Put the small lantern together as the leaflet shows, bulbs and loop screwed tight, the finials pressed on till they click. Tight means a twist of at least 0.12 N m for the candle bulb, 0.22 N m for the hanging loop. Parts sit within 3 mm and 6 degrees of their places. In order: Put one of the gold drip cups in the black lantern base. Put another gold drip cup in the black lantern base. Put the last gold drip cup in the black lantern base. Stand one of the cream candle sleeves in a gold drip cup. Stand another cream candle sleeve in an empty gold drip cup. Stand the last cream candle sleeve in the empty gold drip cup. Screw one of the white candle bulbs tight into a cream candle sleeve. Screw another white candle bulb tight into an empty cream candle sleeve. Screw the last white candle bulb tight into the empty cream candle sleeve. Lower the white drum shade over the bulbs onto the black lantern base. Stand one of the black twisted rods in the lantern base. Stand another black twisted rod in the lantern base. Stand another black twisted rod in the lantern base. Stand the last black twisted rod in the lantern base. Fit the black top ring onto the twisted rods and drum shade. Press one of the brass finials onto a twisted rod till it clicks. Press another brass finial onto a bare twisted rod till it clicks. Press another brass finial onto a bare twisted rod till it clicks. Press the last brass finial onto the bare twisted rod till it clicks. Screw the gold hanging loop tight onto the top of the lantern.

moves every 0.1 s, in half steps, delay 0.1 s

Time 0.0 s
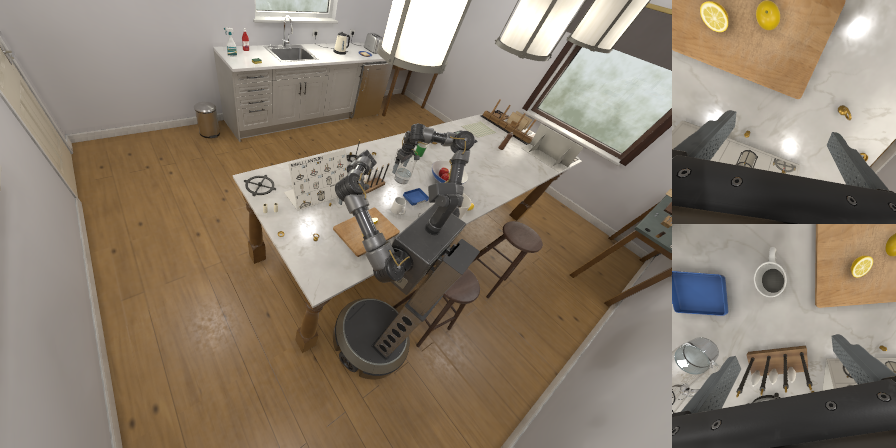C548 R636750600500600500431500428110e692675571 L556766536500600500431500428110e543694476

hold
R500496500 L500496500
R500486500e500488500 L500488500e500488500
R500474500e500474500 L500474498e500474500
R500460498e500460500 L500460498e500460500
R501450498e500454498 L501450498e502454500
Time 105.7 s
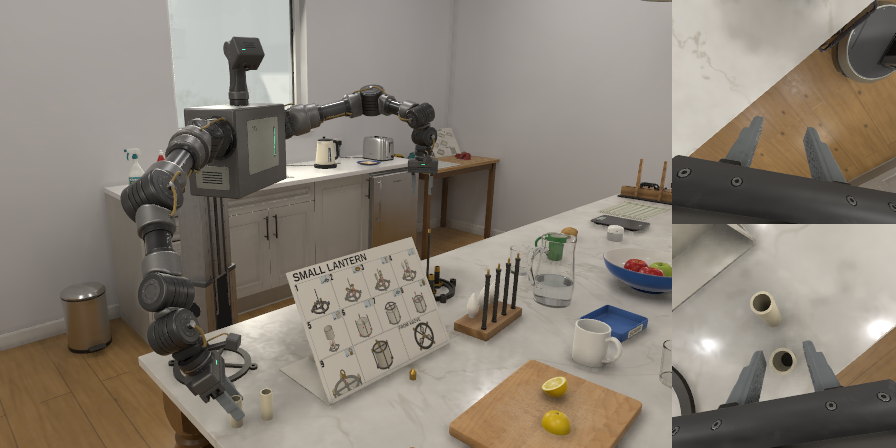C516 R449658477550586512523500403038e399557522 L579601729500600500402500520050e533516766

hold
hold
hold
hold
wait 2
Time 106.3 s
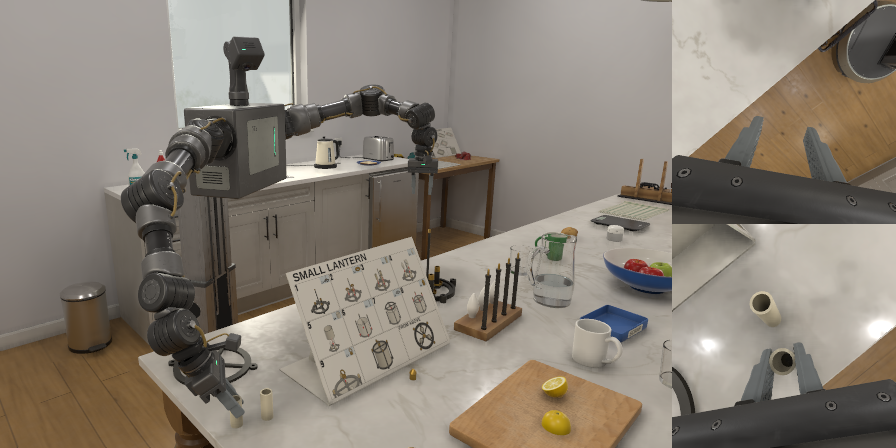C516 R449658476550586512523500403024e399558522 L579601729500600500402500520050e533516765

R504468503
R510436511
R520410526500498500500
R530400542500496500500
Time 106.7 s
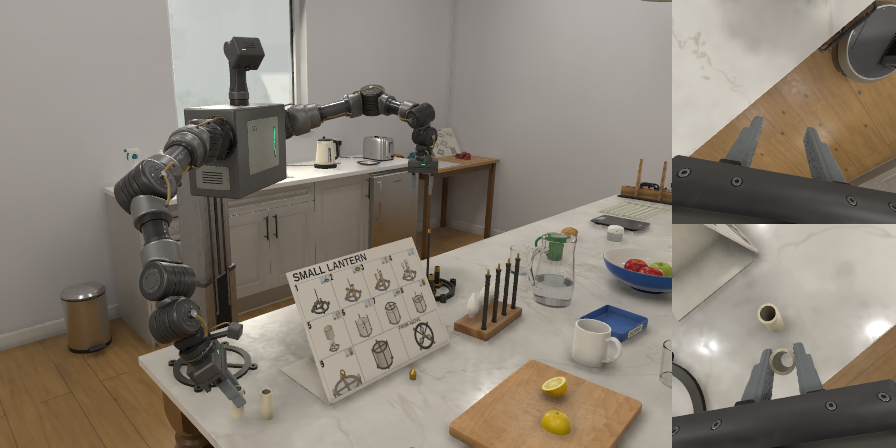C516 R451650477550586512523500403024e396552521 L579601729500600500402500520050e533516765

R537394552
R539392553502496500500
R539394551502494500500
R539396549
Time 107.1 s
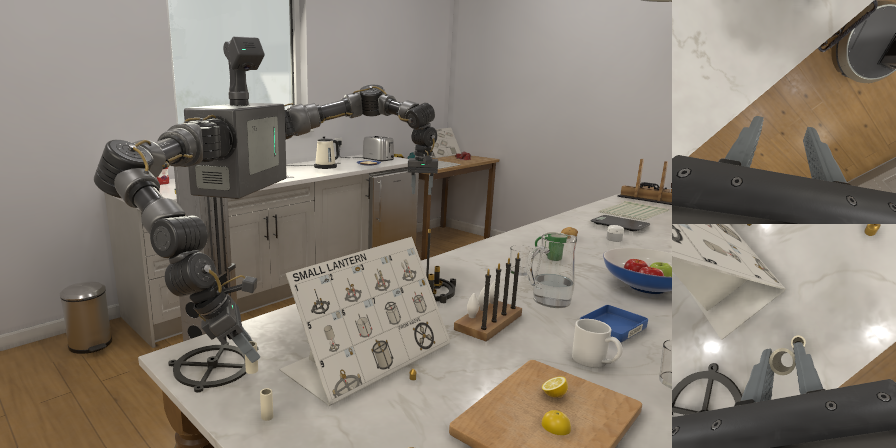C516 R458630487551585512525499403024e385542522 L579601729500600500402500520050e533516765

R541396549502496500500
R541394551502496500500
R541394551500496500500
R541394551500496502500
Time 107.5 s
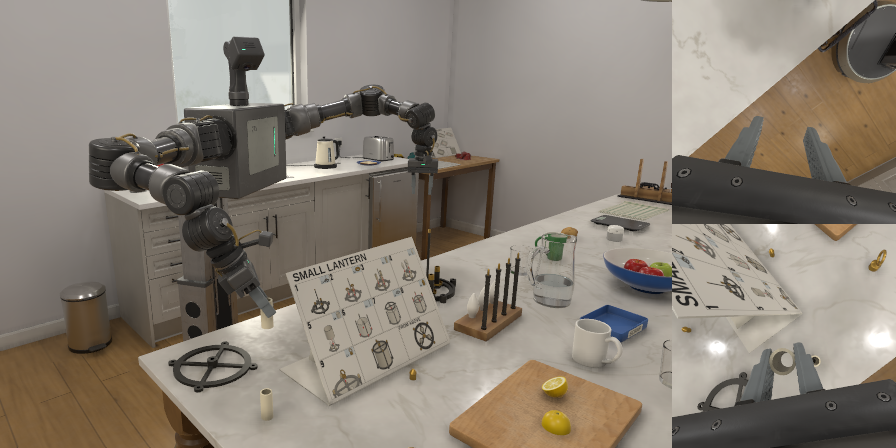C516 R465609497551585514528499404024e380539523 L579601729500600500402500520050e533516765

R543396553502496502500
R546402556502496500500
R558426569502494500500
R568454584500494500500
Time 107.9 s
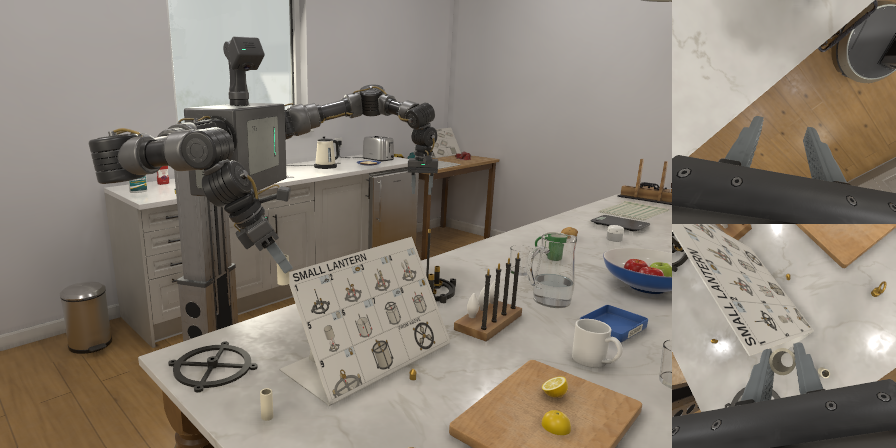C516 R473590507550585515530499405024e382536522 L579601729500600500402500520050e533516765

R575480595500492500500e548478494
R575492597500494500500
R575498597502494500500
R575500597502494500500
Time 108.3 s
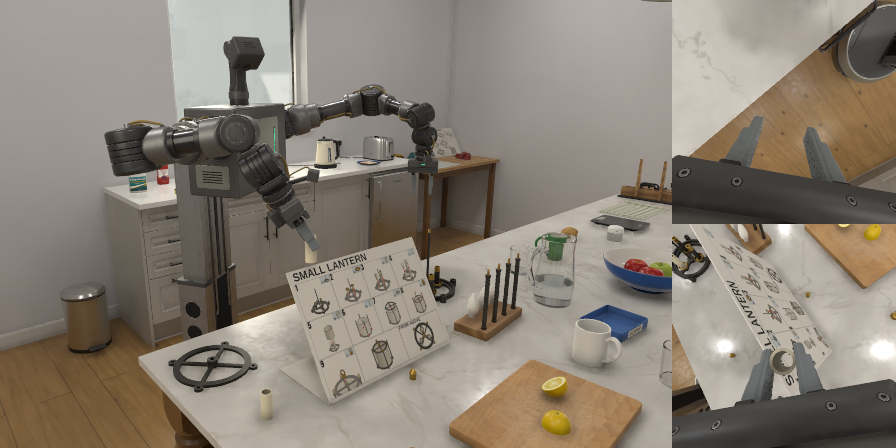C516 R488586525549586517534499406024e392532521 L579601729500600500402500520050e533516765

R575500597502492500500
R573500597500492500500e583478503
R573498597500492498500e584478507
R573498597500494498500e593478514
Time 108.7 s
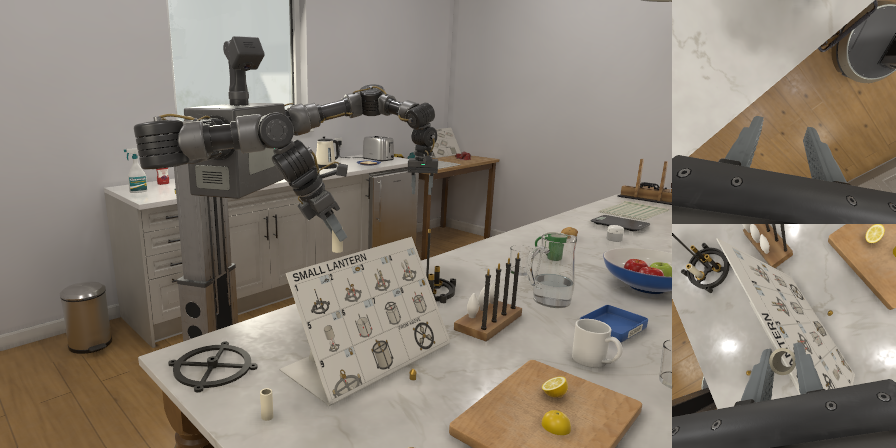C516 R503586544548586520539500408024e407528520 L579601729500600500402500520050e533516765

R575498597502494498500
R575498595502494500500
R573500595500494500500
R575500597500492500500
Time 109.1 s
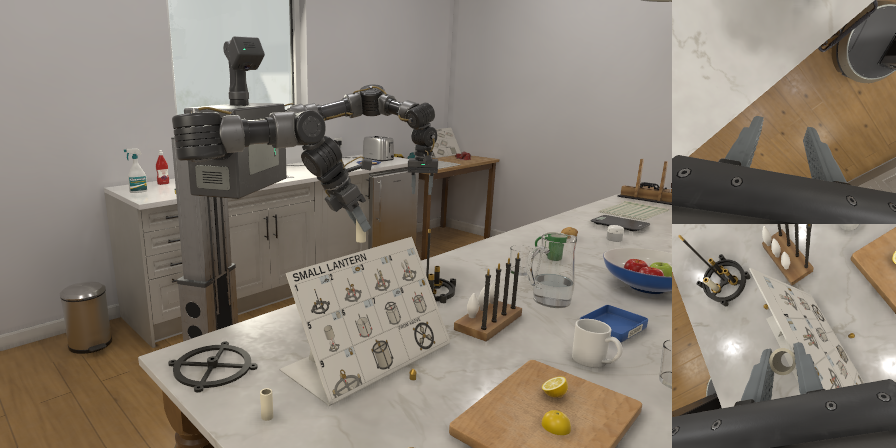C516 R518586563547585522543500410024e426525523 L579601729500600500402500520050e533516766

R575500597500492498500
R575502597500494498500e599486549
R573506595500494498500
R571512595500494500500
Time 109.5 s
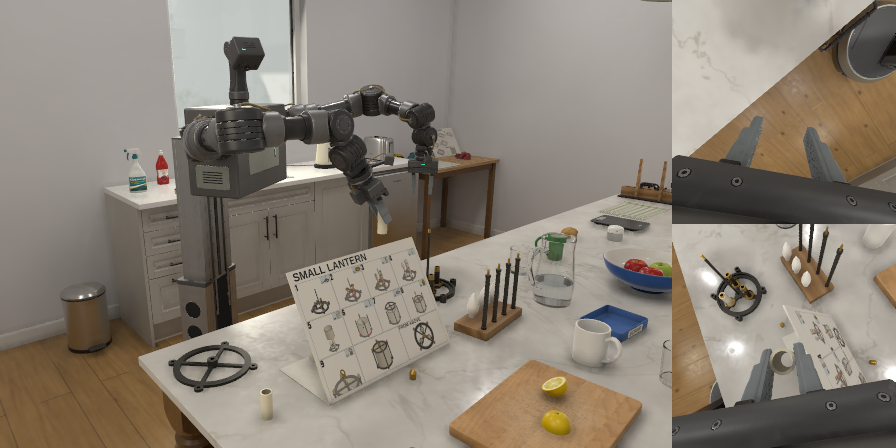C516 R533586582546585524547500412024e446523531 L579601729500600500402500520050e533516766

R568530590500494500500
R564550584500494500500
R561568577500494498500
R558576575
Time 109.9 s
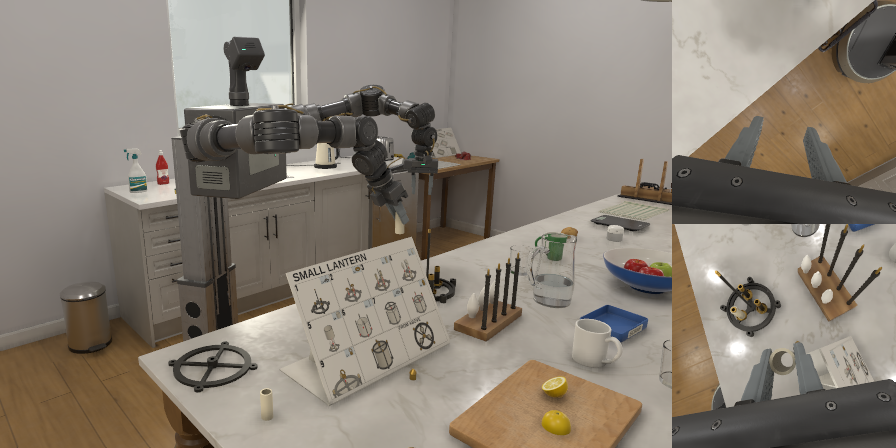C516 R546593600545586526551500414024e464524543 L579601729500600500402500520050e533516766

R556578573500496498500
R556578573500494500500
R556576573
R558578575500496498500
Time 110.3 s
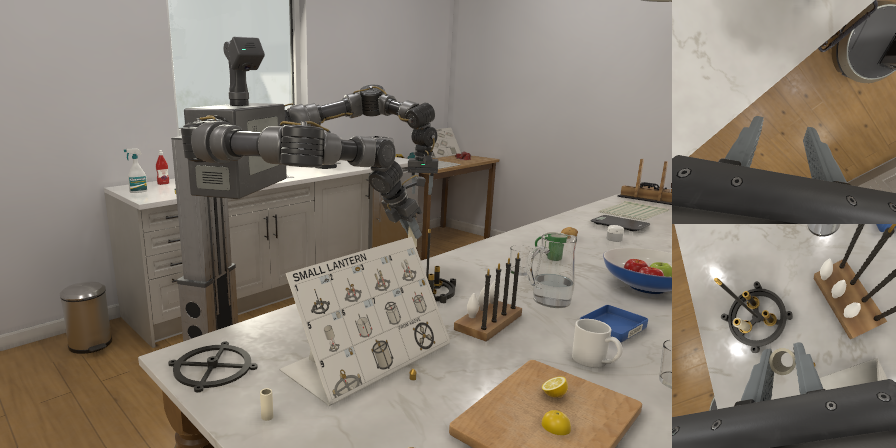C516 R558608614543586528554500416024e478534556 L579601729500600500402500520050e533516766

R558578573500496498500
R556576571500494498500
R556574569
R551570566500496498500
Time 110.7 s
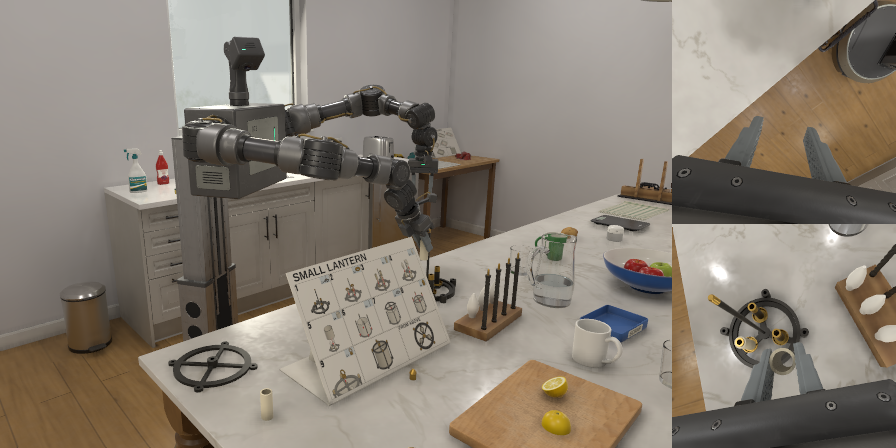C516 R569623629543585530557500418024e488545574 L579601729500600500402500520050e533516766

R541556553500496498500
R529540538
R516522516
hold
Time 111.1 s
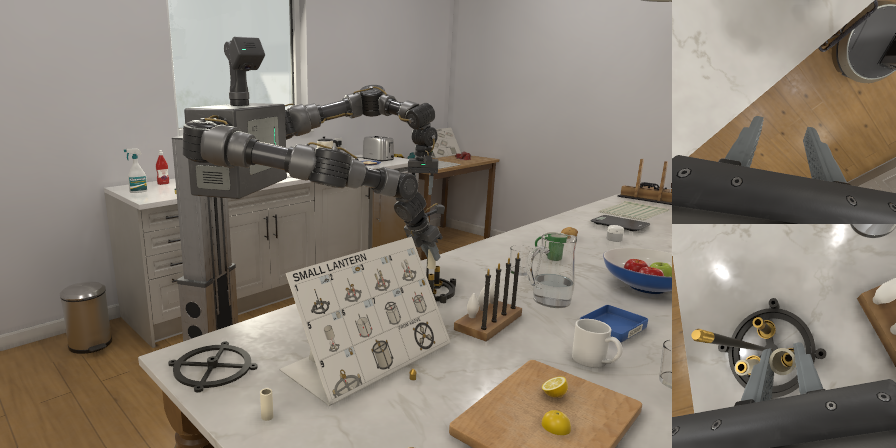C516 R577634640542585531559500419024e494553591 L580602729500600500402500520050e533516766

R499500496
hold
hold
hold
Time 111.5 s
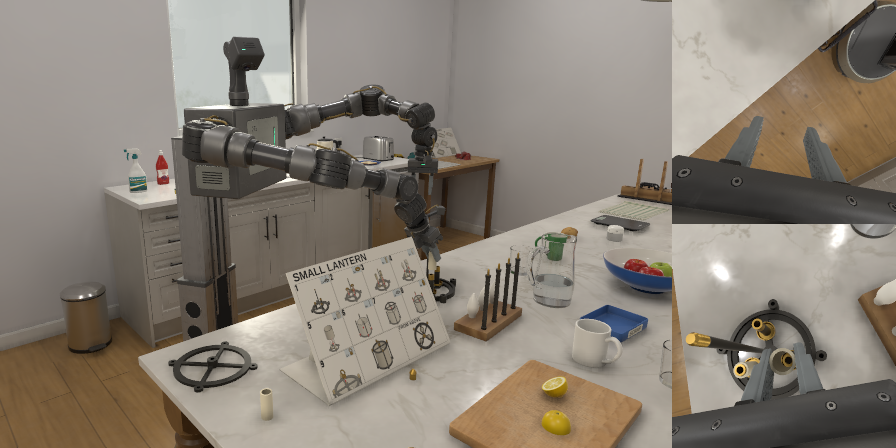C516 R577634639543585531558500419024e494554593 L579601729500600500402500520050e533516766

hold
R500504500
R500508498
R498510500500500502500
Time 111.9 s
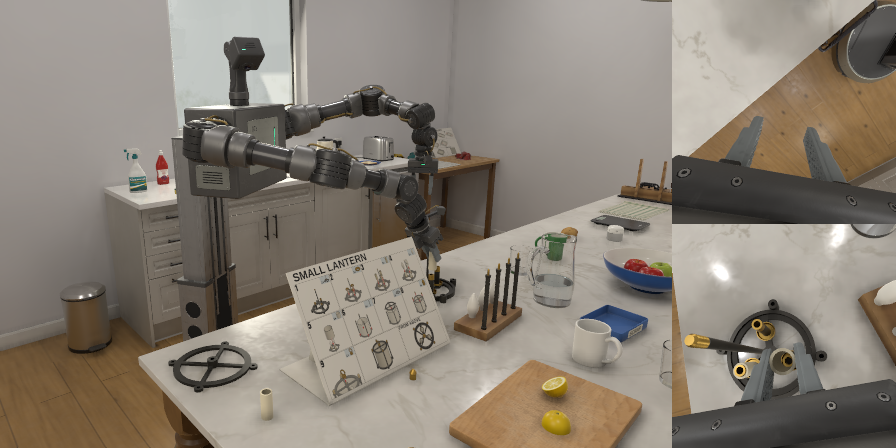C516 R577635640543585530558500419024e494554593 L579601729500600500402500520050e533516766

R498510500
R498510502
R500512500
R500510500
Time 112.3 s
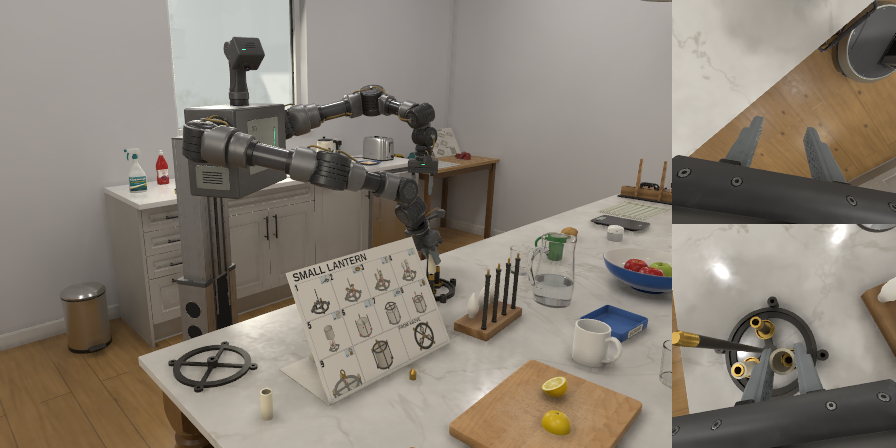C516 R577637640542585531558500419024e494556594 L579601729500600500402500520050e533516766

R500510500
R500510500
R500512500
R500512500
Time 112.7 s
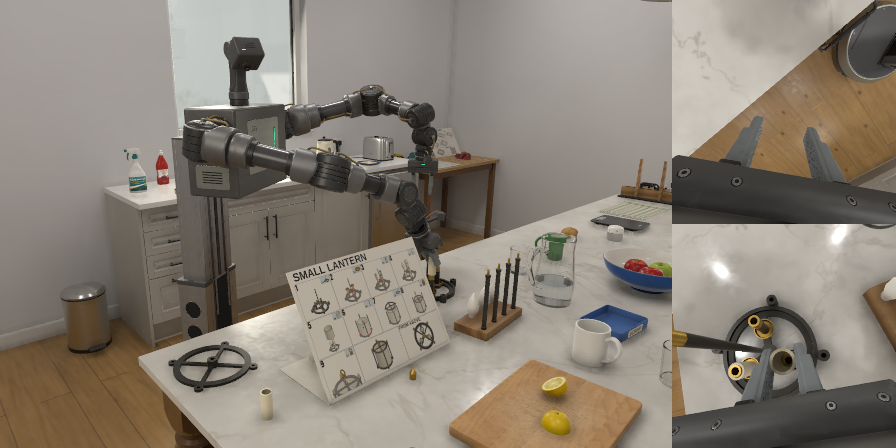C516 R577639640542585531558500419024e494557595 L579601729500600500402500520050e533516766

R498512500
R500500500
hold
hold
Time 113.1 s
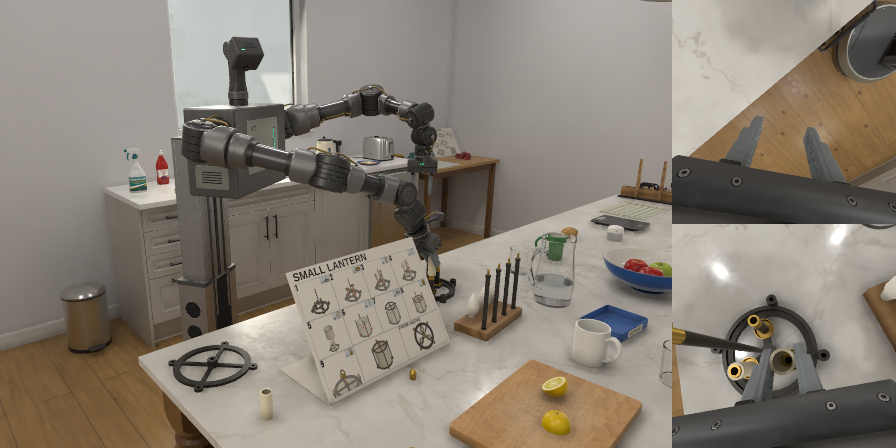C516 R577639640542585530558500419024e494557595 L579601729500600500402500520050e533516765

hold
hold
hold
R498500500
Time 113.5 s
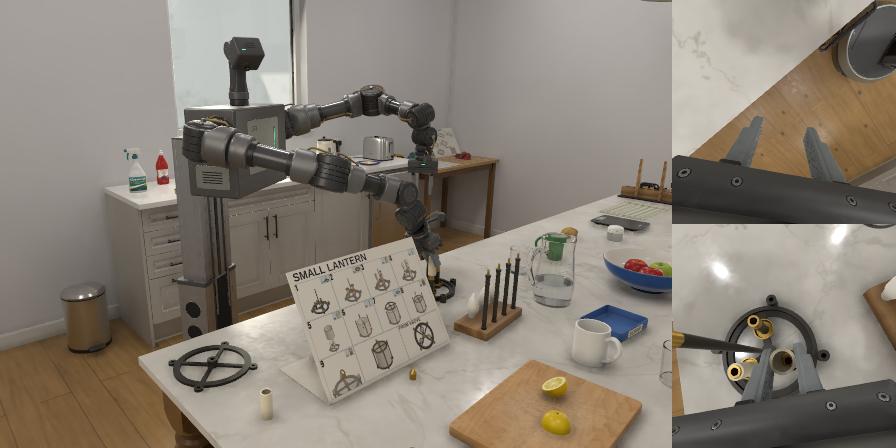C516 R577639640542585530558500419024e494557596 L579601729500600500402500520050e533516766

R498498498
R498500498498500500500
R498502498
R498506500
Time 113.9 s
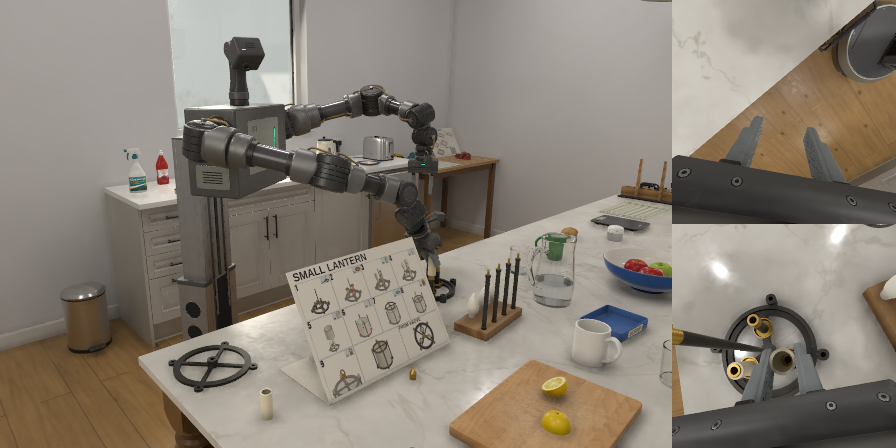C516 R577639639542586530558500419024e494557595 L579601729500600500402500520050e533516766

R498510500
R500510500
hold
hold
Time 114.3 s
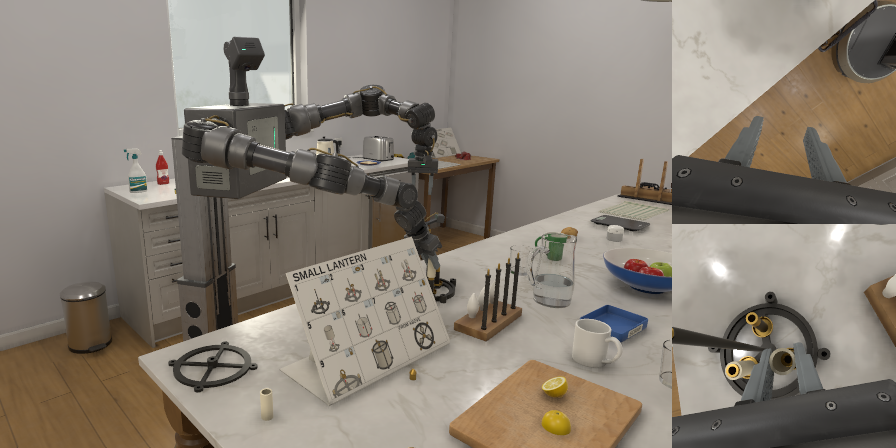C516 R577641639542586530558500419024e494558596 L579601729500600500402500520050e533516766

hold
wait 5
R498516500
R498536500
R498550500
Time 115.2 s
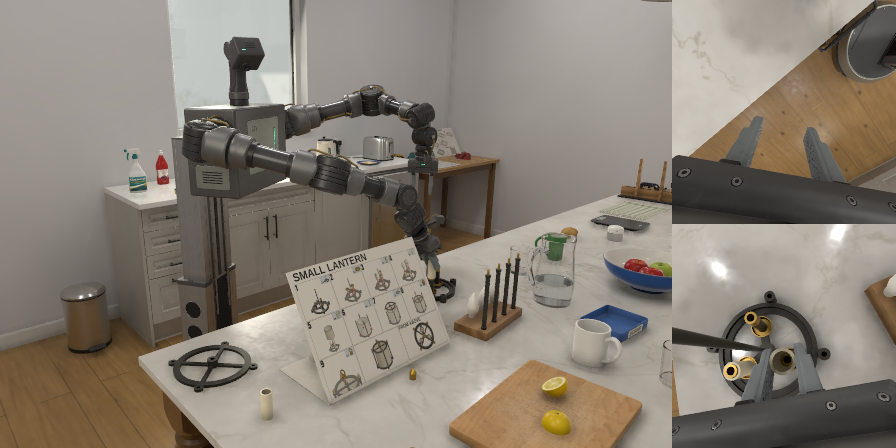C516 R576643639542586530558500419024e494559596 L579601729500600500402500520050e533516766

R500554498
R500550500
R500542500500500500500
R500524500
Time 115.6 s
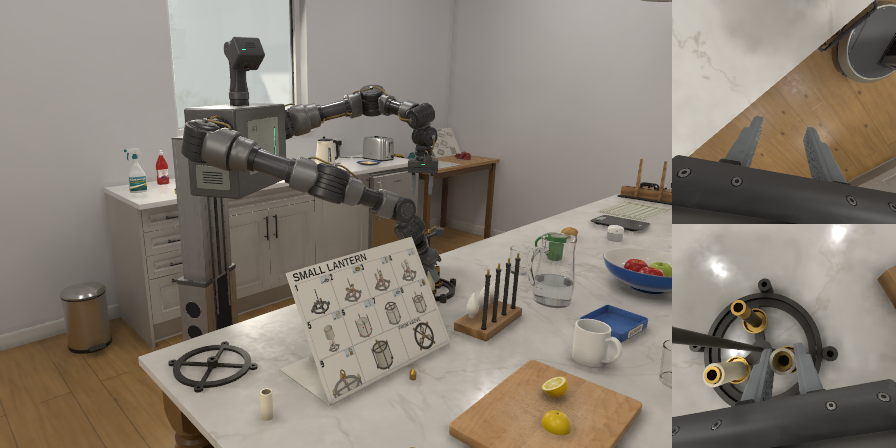C516 R577653639542586530558500419024e493566601 L580601729500600500402500520050e533516766

R500510498500500500512
hold
hold
hold
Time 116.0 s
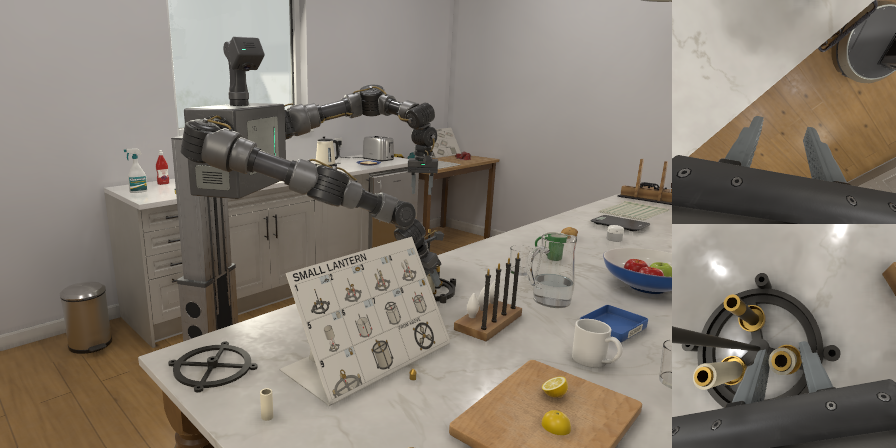C516 R577655639542586530558500419036e492568604 L579601729500600500402500520050e533516766

hold
R498498502
hold
hold
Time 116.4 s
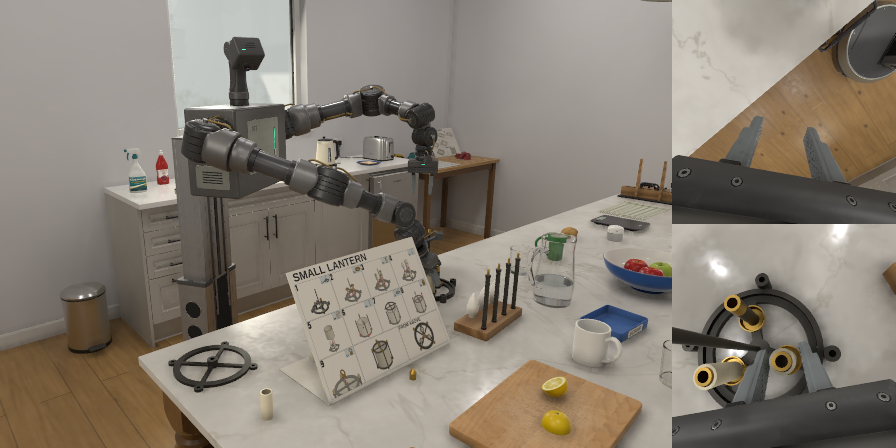C516 R577655640542586530559500419036e492568604 L579601729500600500402500520050e533516765

hold
R500472498
R500442498
R502408498
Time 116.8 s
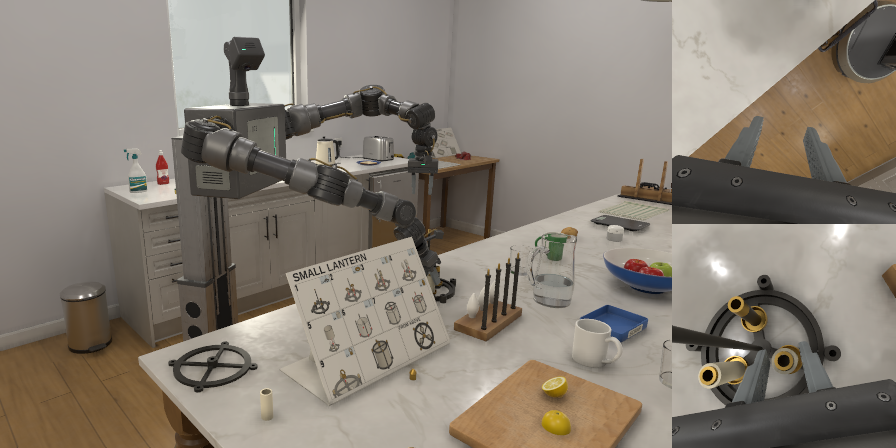C516 R577652640542586530559500419036e493567603 L580602729500600500402500520050e533516766

R498394500
R498382500
R498380500
R500380500
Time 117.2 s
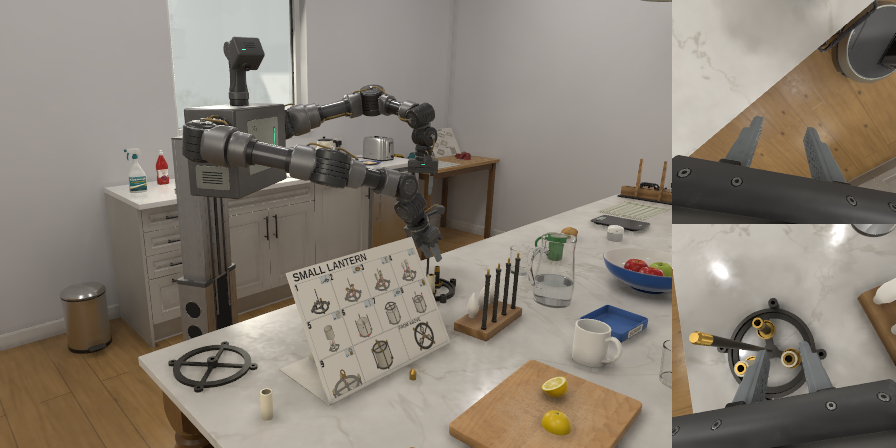C516 R576631639542586530558500419036e494554593 L579601729500600500402500520050e533516765

R497384496500502502512
R485400478499512504500
R470422454499526508500
R452446428497542510500
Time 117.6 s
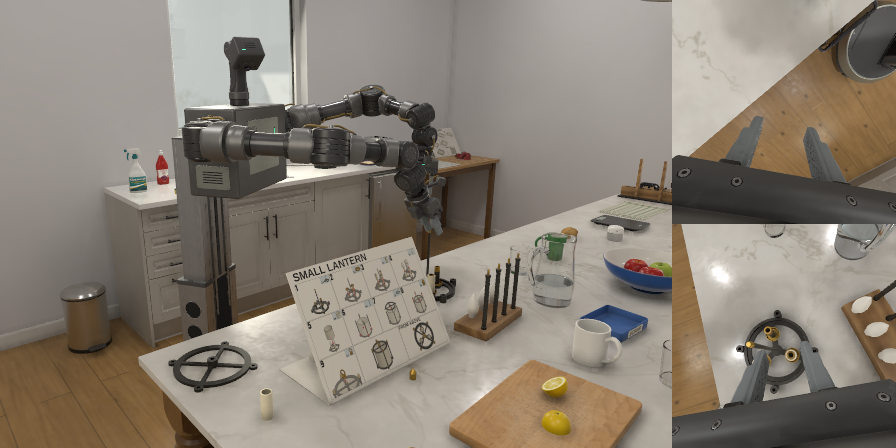C516 R575610637542586527554500416046e494539587 L580602729500600500402500520050e533516765

R441458409498552512500
R432466400496556515500
R432466398496558515500
R433466402496558515500e472460453
